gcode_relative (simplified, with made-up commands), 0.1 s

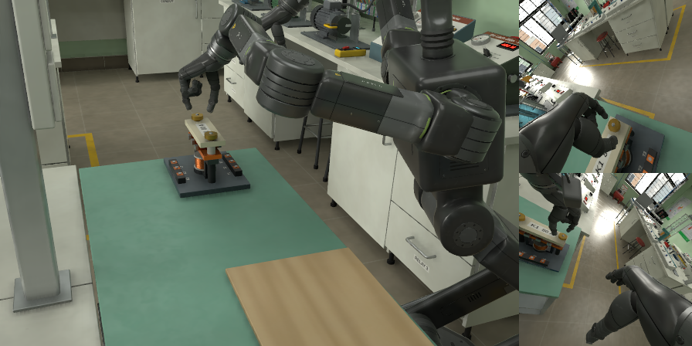R 415 -287 218, 0 0 -100, 100 0 0, 96, tips 15 -12 123, 21 106 124, 4 106 125, -13 107 122, -28 104 102. L 567 -90 155, 1 0 -100, -95 30 -1, 22, tips 17 -21 124, 16 -73 125, 6 -44 67, -10 -41 58, -22 -41 53. Base. Camera 436 1139 556, -1 -91 -42, -100 0 2

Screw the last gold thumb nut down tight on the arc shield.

T2 G91 G1 X-14.2 Y9.8 Z8.5 A-0.2 B-0.1 C3.6 S38.5
T2 M100 (thumb) -1.2 2.0 0.0
T2 M100 (index) -0.4 -1.1 0.0
T2 M100 (middle) 0.0 -0.3 1.2
